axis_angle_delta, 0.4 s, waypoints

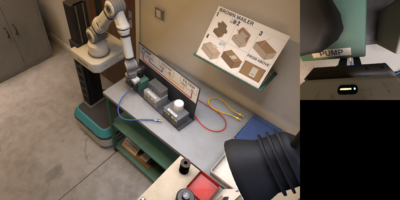R 436 -10 48, 1 8 -100, 99 -13 0, 16. Base. Camera 1383 -903 1374, -44 50 -75, 73 68 2

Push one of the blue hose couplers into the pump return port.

position: 0.0 0.1 0.0; rotation: 0.27 -0.30 -0.92 0.1; gripper: 3.4
base: 0.0 0.0 0.0
